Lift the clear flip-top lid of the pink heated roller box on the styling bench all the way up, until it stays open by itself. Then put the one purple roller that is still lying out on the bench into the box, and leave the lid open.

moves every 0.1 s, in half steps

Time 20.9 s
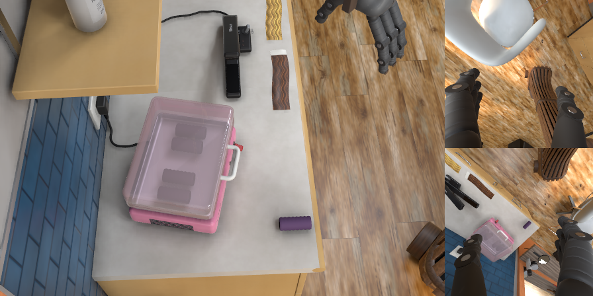C559 R556679416500600500573500432126t500425645i523574647m500574647r477574647e583653490 L701696263500600500427500568126t500576645i523426647m500426647r477426647e766594299

hold
R500504500e500504500 L500504500
R500516500e500516500 L500516500e500516500
R501532502e499536498 L500532500e500532500
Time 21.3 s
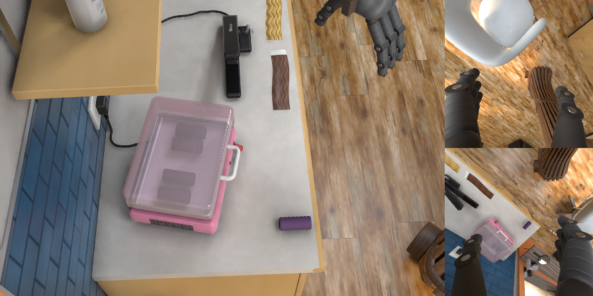C559 R556681416500600500573500432126t500425645i523574647m500574647r477574647e582655490 L701698263500600500427500568126t500576645i523426647m500426647r477426647e766596298

R501544502e496556495 L501544502e502544499
R500552500e493564495 L500552500e500548496
R500554500e496558495 L500552500e500548496
R501548502e499548498 L500546500e499544498
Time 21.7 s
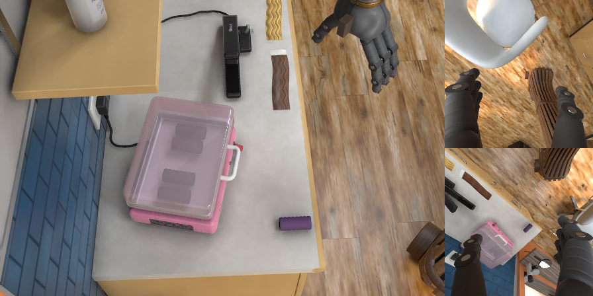C559 R556693416500600501573500432126t500425645i523574647m500574647r477574647e581668489 L700710263500600500427500568126t500576645i523426647m500426647r477426647e766606298

R502544504e500544500 L501544502e500544500
R502542504e500544500 L503544501e500544500
R501542502e500542500 L503542501e502544499
R501534502e505528506 L500532500e503540505
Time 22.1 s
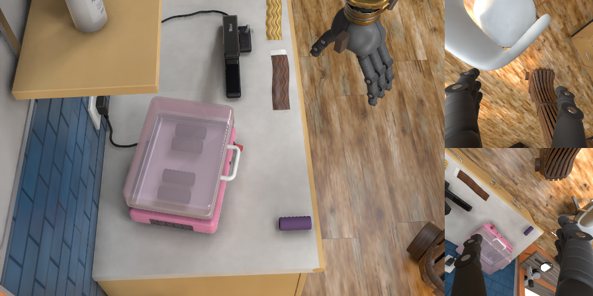C559 R556702416500600500573500432126t500425645i523574647m500574647r477574647e582678489 L701719263500600500427500568126t500576645i523426647m500426647r477426647e766616298

R501518502e508506507 L500518500e501524506
Re504496505 L500504500
hold
hold
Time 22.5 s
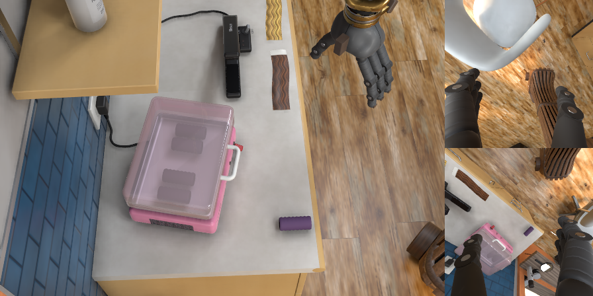C559 R556703416500600500573500432126t500425645i523574647m500574647r477574647e583678490 L701720263500600500427500568126t500576645i523426647m500426647r477426647e766619299

hold
R493510490497496504500t500504500i500496500m500496500r500496500e500498500
R486522480494492505500t500512500i500488500m500488500r500488500e501488502
R473534466490486507500e508462503
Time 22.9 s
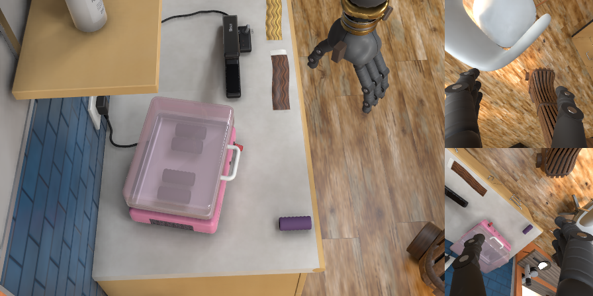C559 R553707413498600497576500435116t500432646i523566647m500566647r477566647e583677491 L700721263500600500427500568126t500576645i523426647m500426647r477426647e766619299

R459546455486482509500t500510499i500490499m500490499r500490499e509442500
R446556448482480509500t500507499i500490499m500490499r500490499e505440491
R438560445479480508500t500506500i500489500m500489500r500489500
R433562448477480509500t500506500i500488500m500488500r500488500
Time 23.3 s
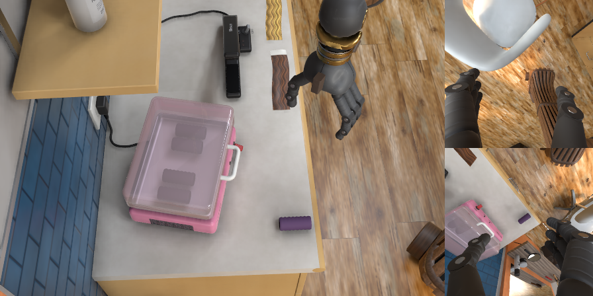C559 R543718403494599486584497446097t500440645i523555646m500555646r477555646e584663488 L701721263500600500427500568126t500576645i523426647m500426647r477426647e766619298

R431564449477480509500t500507500i500487500m500487500r500487500
R434566450477480509500t500508500i500488500m500488500r500488500
R437566448477478511500t500509499i500488500m500488500r500488500
R445568444476478516500t500509499i500488500m500488500r500488500
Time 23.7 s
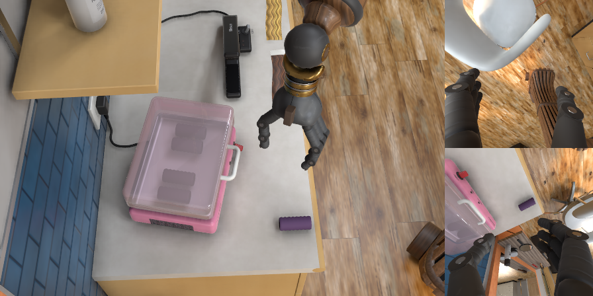C559 R528734390491594467593496463073t500449645i523539647m500539647r477539647e581652477 L700721263500600500427500568126t500576645i523426647m500426647r477426647e766619298

R451568444476478518500t500510500i500488500m500488500r500488500
R461568446475478521500t500511500i500488500m500488500r500488500
R470566450476480525500t500511500i500488500m500488500r500488500
R480560459481484525500t500512500i500495500m500495500r500495500
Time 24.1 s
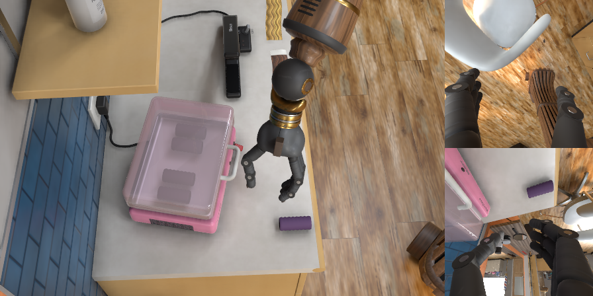C559 R520749378484585450597506478048t500460645i523525647m500525647r477525647e575650464 L700721263500600500427500568126t500576645i523426647m500426647r477426647e766619299

R490554465483486524500t500512500i500495500m500495500r500495500
R494544474487490524500t500512500i500497500m500497500r500497500
R497532488491496522500t500512500
R500524496493498519500t500503500i500498500m500498500r500498500
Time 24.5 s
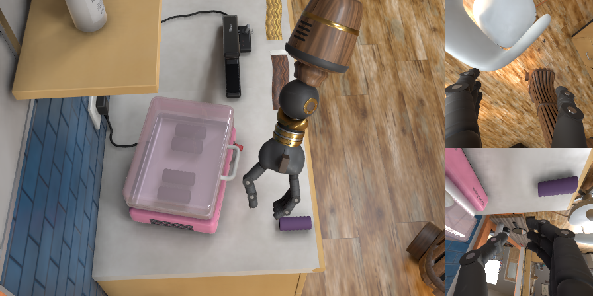C559 R518758373473577442596520483031t500473645i523522647m500522647r477522647e571654458 L700721263500600500427500568126t500576645i523426647m500426647r477426647e766619298

R502522495494498516500t500509498i500494499m500494499r500494499
R503518496495500518500t500502500i500499500m500499500r500499500
R499512503497502517500t500509498i500496499m500496499r500496499e497514508 Le500500500
R503510512502504517500t500502500i500502500m500502500r500502500
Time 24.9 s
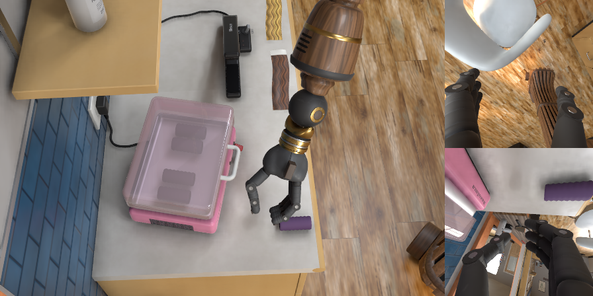C559 R518761372466572440594530482024t500477644i523519646m500519646r477519646e570656456 L701721263500600500426500568126t500576645i523426647m500426647r477426647e766619298

R505508520502504519500
R502508523503504521500t500499501 L498494501
R499510531507508523500
R500506538511510528500 L496502497
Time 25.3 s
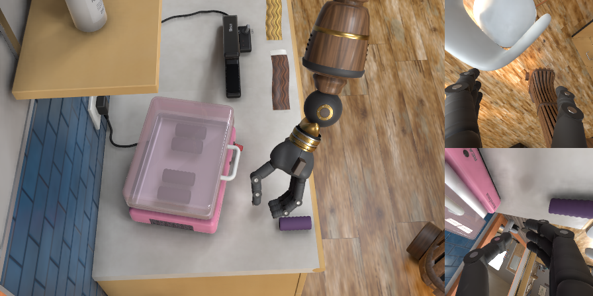C559 R518763377452567444587545479025t500478645i523520646m500520646r477520646e570661463 L701720263500600500427500568126t500576645i523426647m500426647r477426647e766619299

R504498545515512531500
R507490552518512529500 L501498502
R512482557519512526500 L503496507
R510480548521512525500 L507496505
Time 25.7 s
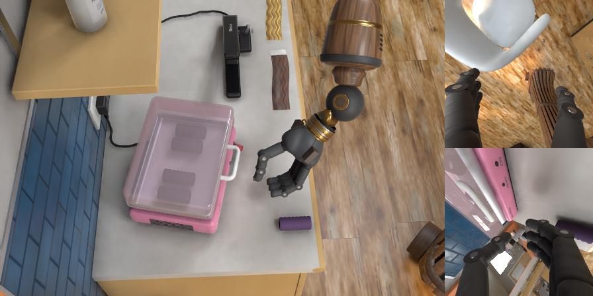C559 R519761391432561460572566479025t500478645i523520646m500520646r477520646e576675481 L700720264500600500427500569126t500576645i523426647m500426647r477426647e764619299

R506480535524510526500 L506500499
R500478527523510525500 L504504494
R497480521516510519500 L504502494
R498484519511508513500 L503498501
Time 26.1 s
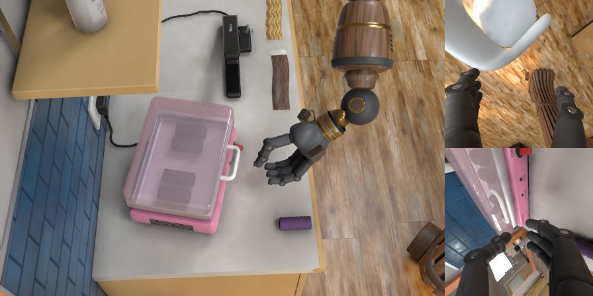C559 R519757396420554473559580485025t500478645i523520646m500520646r477520646e577679483 L701721262500600500427500568126t500576645i523426647m500426647r477426647e767620298

R498490519510506511500 L498496505
R496494520522500514500
R514552562537504502500
R546620620542516486500 L498502496
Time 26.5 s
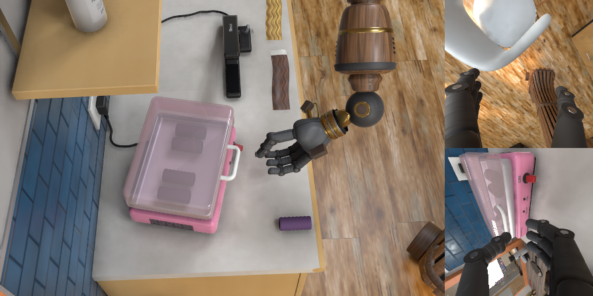C559 R521764407418555487556583500025t500478645i523520646m500520646r477520646e576676480 L701721262500600500427500568126t500576645i523426647m500426647r477426647e766619299

R558624630535520481500e531584552
R544578592524516484500e528552540
R520530541509510491500
R503504507503504496500
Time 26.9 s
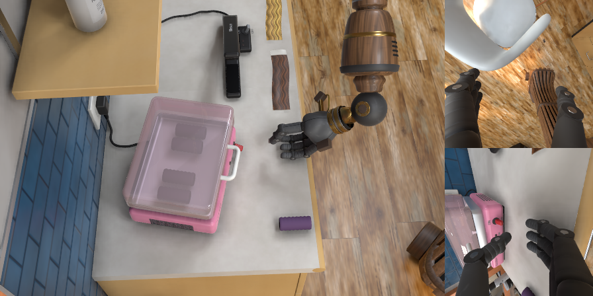C559 R529779424423563503563577505025t500478645i523521646m500521646r477521646e581689489 L700720263500600500427500568126t500576645i523426647m500426647r477426647e766619299

R405310330458494547500
L500500500
hold
R560592569519500475500e559610596
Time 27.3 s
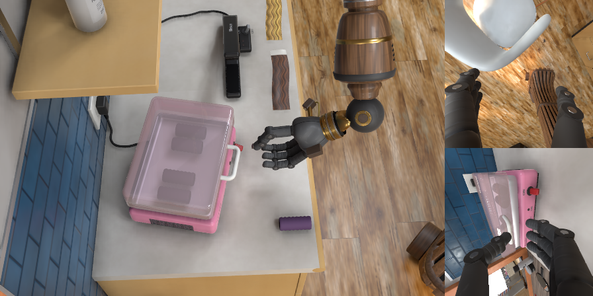C559 R517759406413548494549587495025t500478645i523521646m500521646r477521646e571667468 L700721262500600500427500568126t500576645i523426647m500426647r477426647e765619298

R585644621e581676661
Re576660641
R549578565 L500492513
R515518513e512522516 L503498505
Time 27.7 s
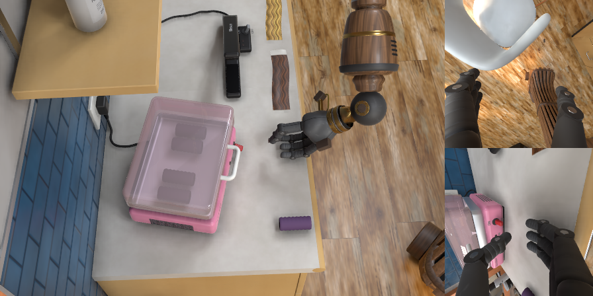C559 R528779424423563503563577506025t500478645i523521646m500521646r477521646e581689489 L701720265500600499427501568126t500576645i523426647m500426647r477426647e766619298

R502494490e499500498
R500498491
R496500500
hold
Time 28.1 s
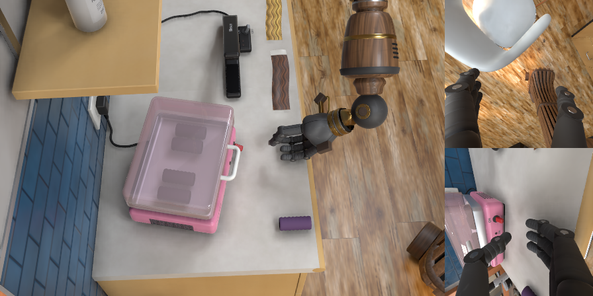C559 R528779423423563504563577506025t500478645i523521646m500521646r477521646e581689488 L700721262500600500427500568126t500576645i523426647m500426647r477426647e765619299

R498496501498500501500e506506508
R407306329454492548500
R502498495500500500500e502500504
Re526540536
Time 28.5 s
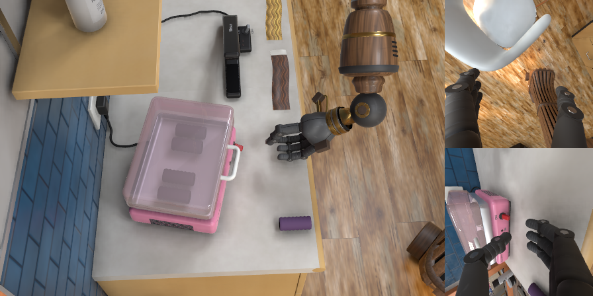C559 R528778422423563503563577505025t500478645i523521646m500521646r477521646e579686487 L701721262500600500427500568126t500576645i523426647m500426647r477426647e766619299

R513524518
R498498505e478464473
R498498501e482472477 L500498504
R497494493498500501500
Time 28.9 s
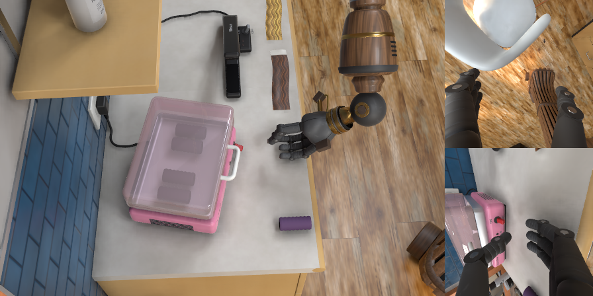C559 R528778423422563503563577505025t500478645i523521646m500521646r477521646e579686486 L701720264500600500427500568126t500576645i523426647m500426647r477426647e766619299

R492486488497500504500e532550538
R488478488495498507500e531554532
R483472484493498508500e525546524
R480468476491498509500
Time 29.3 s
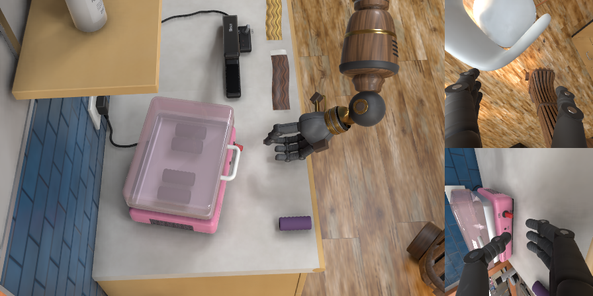C559 R525774420420560500560580503025t500478645i523521646m500521646r477521646e585696492 L701720263500600500427500568126t500576645i523426647m500426647r477426647e766619299

R478462468490498511500
R477458462491498513500
R480458463490500511500
R484458466490498511500
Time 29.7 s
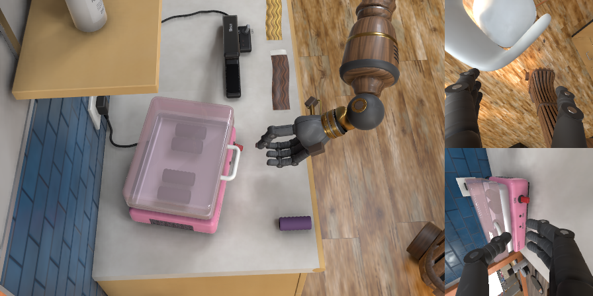C559 R520764411415553495553585496025t500478645i523521646m500521646r477521646e590710494 L701721263500600500427500568126t500576645i523426647m500426647r477426647e766619299

R485460465492498511500
R485464465492498511500
R489468468493498508500
R493474477495498507500
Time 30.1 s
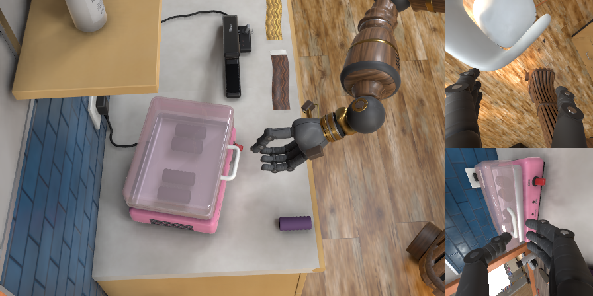C559 R517756403412547491547588492025t500478645i523521646m500521646r477521646e594723491 L700721263500600500427500568126t500576645i523426647m500426647r477426647e766619299

R496484487
L501498502
R500498500
hold
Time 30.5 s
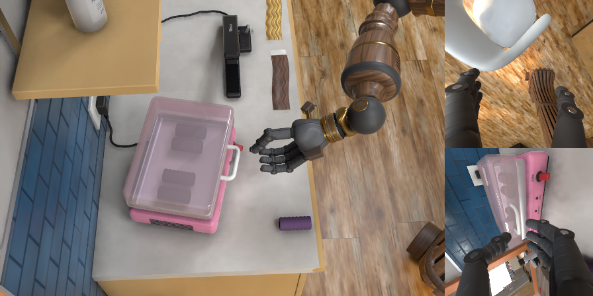C559 R516755402412546490546588492025t500478645i523521646m500521646r477521646e595726490 L700721263500600500427500568126t500576645i523426647m500426647r477426647e766619299

hold
hold
hold
hold
R501498502
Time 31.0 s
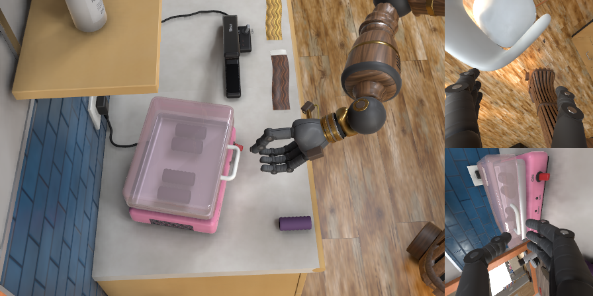C559 R517755402411545490546588492025t500478645i523521646m500521646r477521646e595726490 L700721263500600500427500568126t500576645i523426647m500426647r477426647e766619299

hold
hold
R498500501
R488504499
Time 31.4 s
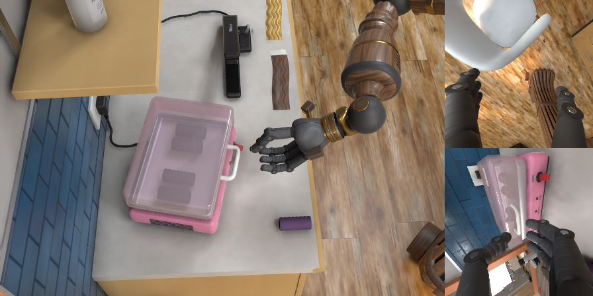C559 R516755403411545490546588492025t500478645i523521646m500521646r477521646e594725490 L701721263500600500427500568126t500576645i523426647m500426647r477426647e766619299

R476510496
R466514494498500501500
R462518494
R465518497
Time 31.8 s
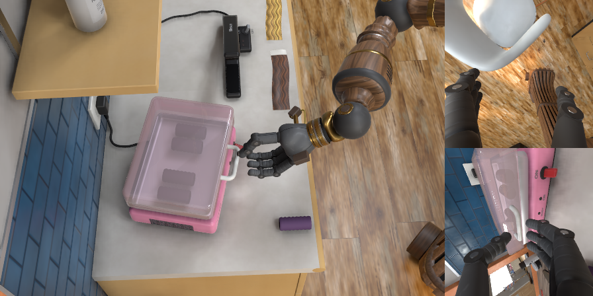C559 R509758401411545490546588491025t500478645i523521646m500521646r477521646e597734485 L700721263500600500427500568126t500576645i523426647m500426647r477426647e766619299

R472514498t500504500i500497500m500497500r500497500
R479508497t500505500i500496500m500496500r500496500
R484508499t500504500
R491504500t500502499i500499500m500499500r500499500
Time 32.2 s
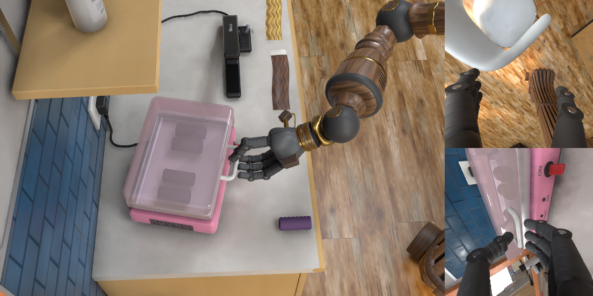C559 R504761401411545490546588491018t500482645i523517646m500517646r477517646e597739482 L700721263500600500427500568126t500576645i523426647m500426647r477426647e766619299

Rt500506498i500497499m500497499r500497499
Rt500502499i500499500m500499500r500499500
Rt500505499i500498500m500498500r500498500
Rt500502501i500497501m500497501r500497501
hold
Rt500502501i500496500m500496500r500496500
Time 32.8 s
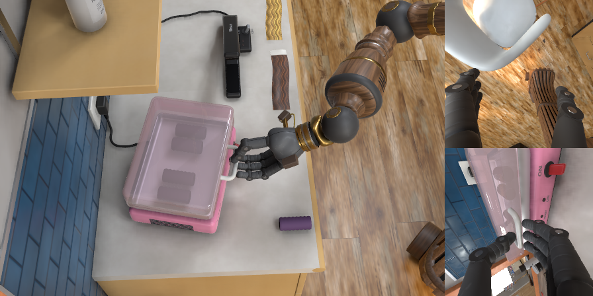C559 R504761401411545490546588491010t500486644i523514647m500514647r477514647e597739482 L700721263500600500427500568126t500576645i523426647m500426647r477426647e766619299

Rt500503501i500495500m500495500r500495500
Rt500504500i500495500m500495500r500495500
Rt500502500i500495500m500499500r500495500
Rt500499500i500500499r500495500
Rt500501499i500498499m500498499r500499499
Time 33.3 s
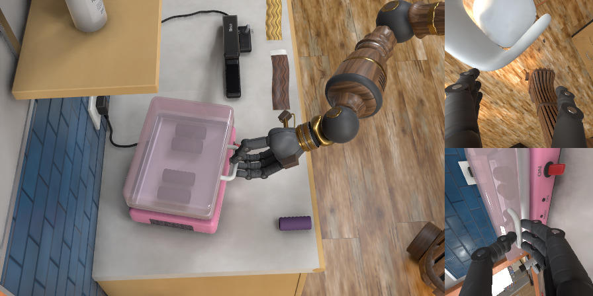C559 R504761401411545490546588491007t500487645i523511647m500512647r477509647e598739482 L701721263500600500427500568126t500576645i523426647m500426647r477426647e766619299

Rt500507497i500496498m500495498r500498498
Rt500512496i500493498m500493498r500496498
Rt500514494i500492497m500492497r500494497
R500496500500502500500i500492497m500492497r500494498
R498490501t500512495
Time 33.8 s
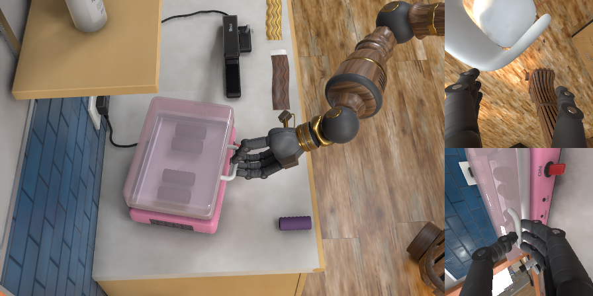C559 R504760401411545491546588491004t500489644i523511647m500511647r477508646e598739481 L700721263500600500427500568126t500576645i523426647m500426647r477426647e766619299

R496480502i500491497m500491497
R494464501
R490452503501502497500
R482438504
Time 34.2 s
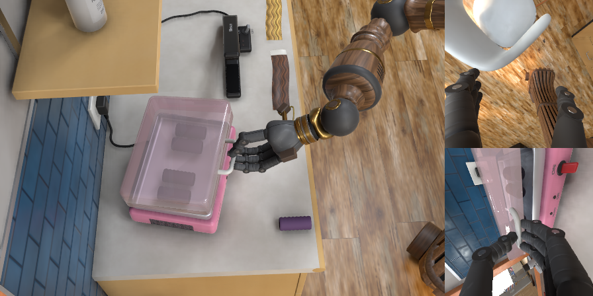C559 R503752401412546491547588491004t500489645i523510647m500511647r477507646e594734482 L701721263500600500427500568126t500576645i523426647m500426647r477426647e766619299

R476430505
R468424507501502497500
R460424508
R453426509501502497500
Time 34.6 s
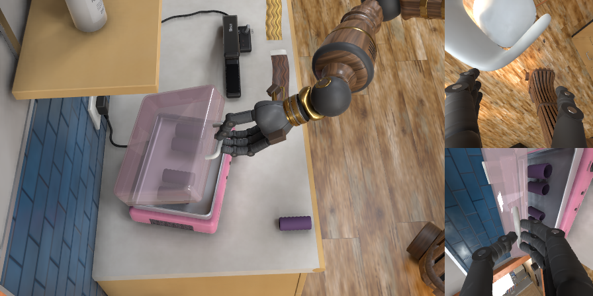C559 R497738402412548492548587490003t500489645i523510647m500510647r477507646e586722483 L701721263500600500427500568126t500576645i523426647m500426647r477426647e766619299

R447430510500502496500t500513494m500493498r500497500
R442436512500502496500
R437440512501502497500
R431448513503504496500
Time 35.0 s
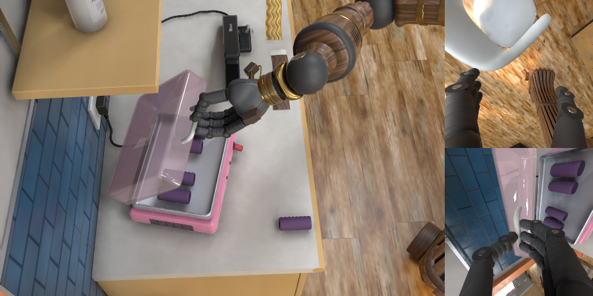C559 R483722405414551494551585490001t500490645i523510647m500509647r477506646e581721476 L701721263500600500427500568126t500576645i523426647m500426647r477426647e766619299

R427452515
R425460516500502496500t500507497i500494498m500498499r500501500
R422466517500502496500t500504498i500495498m500499499r500502500
R417474517501502497500
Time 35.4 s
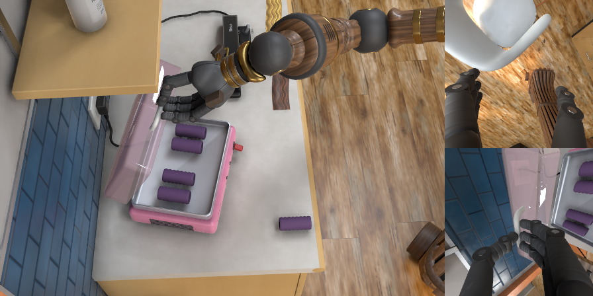C559 R467713408416554495554583489001t500490644i523510647m500508646r477507646e575723461 L701721263500600500427500568126t500576645i523426647m500426647r477426647e766619299

R417480517501502497500r500500499
R417486517502502495500m500500501
R416492518502502495500
R420498518501502497500
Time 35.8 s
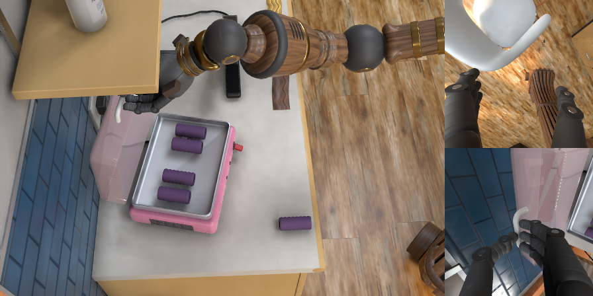C559 R449710411418557496557581489001t500490644i523509647m500508647r477506645e568718443 L701721263500600500427500568126t500576645i523426647m500426647r477426647e766619299

R427502515501502497500m500498499
R440506513501502497500
R453506509i500497499
R468504507502502499500
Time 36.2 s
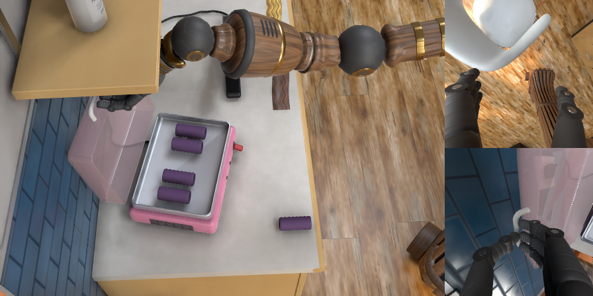C559 R438711413419559497559580488000t500492643i523508646m500508646r477506645e564706432 L700721263500600500427500568126t500576645i523426647m500426647r477426647e766619299

R480502505
R488498503t500498501i500501500m500502500r500503501
R488496503t500490502i500506500m500508500r500509501
R488496503t500486502i500509500m500509500r500513501
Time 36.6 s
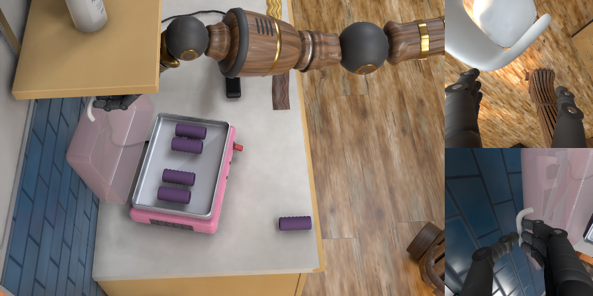C559 R435711413420559498559580488006t500489644i523515647m500513646r477511646e563701428 L701721263500600500427500568126t500576645i523426647m500426647r477426647e766619299

R488498503t500487501i500507500m500509500r500511501
Ri500505500m500508500
Ri500503499m500506500
Ri500502500
Rm500499500
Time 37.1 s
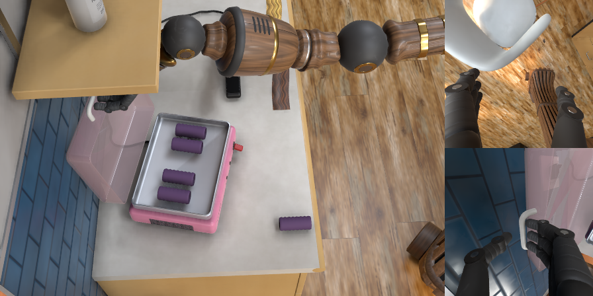C559 R434711414420559498559580488025t500479645i523520646m500522646r477519647e563699428 L701721263500600500427500568126t500576645i523426647m500426647r477426647e766619299

hold
hold
R512496501t500498500i500503500m500501500r500502500
R529492500497500499500t500495500i500507500m500504500r500505500
R546494494492500493500t500487500i500513500m500513500r500514500
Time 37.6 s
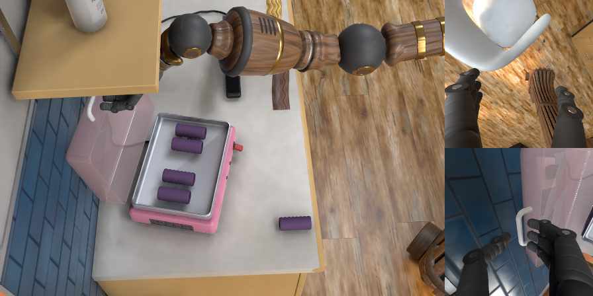C559 R438710413420560497560579487029t500476645i523525646m500523646r477522647e564704430 L700721263500600500427500568126t500576645i523426647m500426647r477426647e766619299

R562500486487498486500t500480500i500519500m500520500r500519500
R576512474483496479500t500478500i500520500m500522500r500521500
R585526468482496477500i500514500r500516500
R587536463485494478500
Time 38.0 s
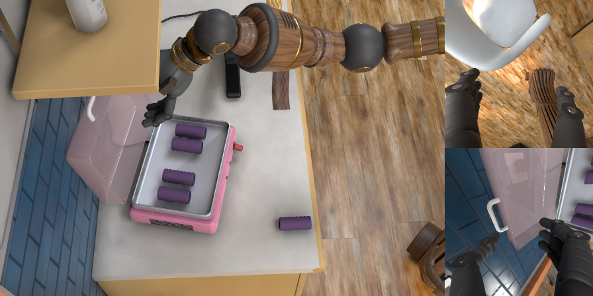C559 R456714407429570488571568480072t500455645i523545647m500545647r477544647e566713440 L701721263500600500427500568126t500576645i523426647m500426647r477426647e766619299

R585542464487494477500
R583544465488494479500
R583546465489496481500
R582546463490496480500
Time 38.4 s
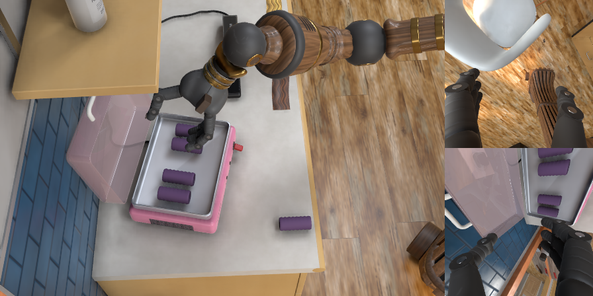C559 R472723400439577480579557478076t500453645i523546647m500546646r477546647e571721450 L700721263500600500427500568126t500576645i523426647m500426647r477426647e766619299

R582548463492494479500
R580550464492494479500 L500500500
R579550466490494480500
R579552466493494481500
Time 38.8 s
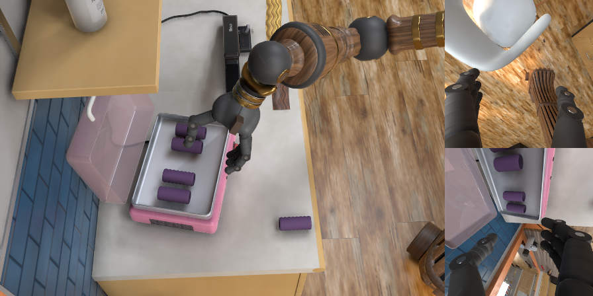C559 R492735391453584473588542479076t500452645i523546647m500546646r477546647e575726457 L700721263500600500427500568126t500576645i523426647m500426647r477426647e765619299

R580552468495494480500
R580552468494494478500
R578554469494494478500
R577556472494494478500
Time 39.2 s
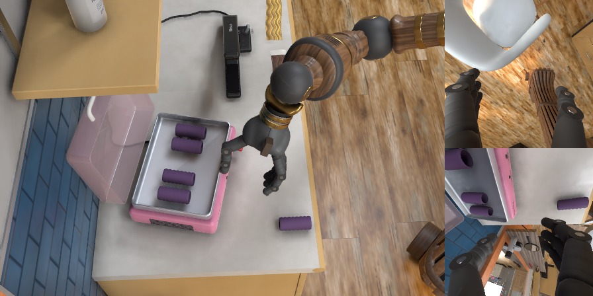C559 R510747384467589468594528481076t500452645i523546647m500546646r477546647e579730462 L700721263500600500427500568126t500576645i523426647m500426647r477426647e765619299

R576556474495492476500
R576558479496492473500
R575558484498492472500
R563550492498492472500
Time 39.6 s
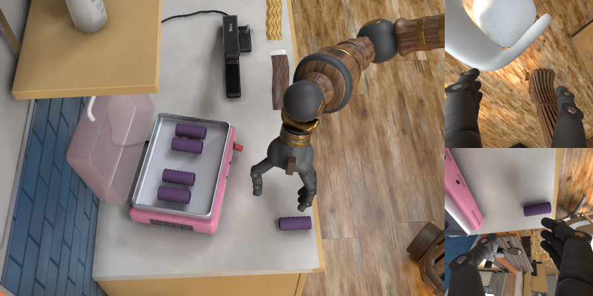C559 R527760380487593465599508486076t500452645i523546647m500546646r477546647e583736464 L700721263500600500427500568126t500576645i523426647m500426647r477426647e765619299

R548540499500492476500
R533526504499494480500
R518516505500494487500
R506506504501496493500
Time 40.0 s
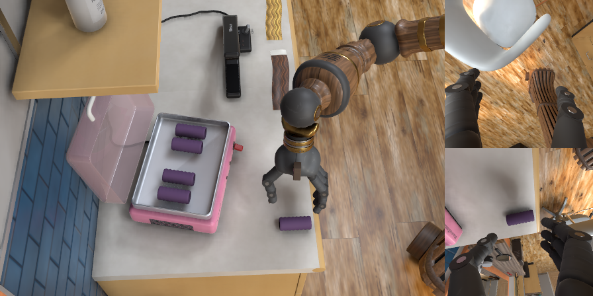C559 R533765381500593464599496490076t500452645i523546647m500546646r477546647e585737465 L700721263500600500427500568126t500576645i523426647m500426647r477426647e766619299

hold
R500498500
hold
R500500500t500496500i500504500m500504500r500504500
R502512495504500500500t500494500i500506500m500506500r500506500
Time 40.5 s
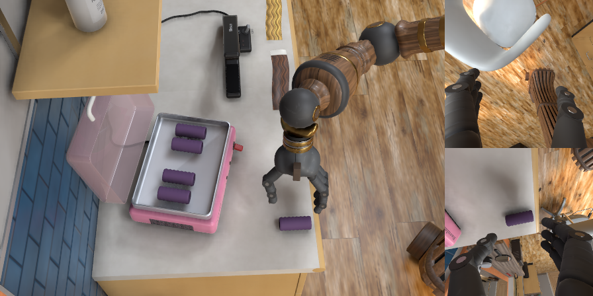C559 R534766381501593464599495491077t500452645i523547647m500547646r477547647e585738464 L700721263500600500427500568126t500576645i523426647m500426647r477426647e766619299

R505526487509500500500m500505500
R506540480513500500500
R505548478518500500500t500499500i500499500m500499500r500499500
R504546480513500500500i500499500m500499500
